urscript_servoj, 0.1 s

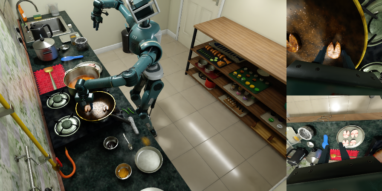R joints 130 73 -101 121 -80 101 -158, 383 -330 1206, 26 -9 -96, -41 89 -19, 30. L joints 99 54 -110 74 -81 78 93, 536 398 1006, 2 -1 -100, 97 -24 2, 48. Torso joints 468. Base. Camera 383 1293 1992, -18 -67 -72, -97 26 0
servoj([2.2659, 1.2718, -1.7600, 2.1117, -1.4024, 1.7652, -2.7637]) # right
rq_move(186) # right
servoj([1.7300, 0.9491, -1.9263, 1.2845, -1.4146, 1.3586, 1.6314]) # left
rq_move(145) # left
set_torso([0.468])
set_base([0.000, 0.000, 0.0000])

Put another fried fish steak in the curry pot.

servoj([2.2658, 1.2670, -1.7600, 2.1081, -1.4014, 1.7659, -2.7632]) # right
servoj([1.7178, 0.9382, -1.9322, 1.2687, -1.4068, 1.3688, 1.6249]) # left
rq_move(148) # left
set_base([0.000, 0.000, 0.0002])
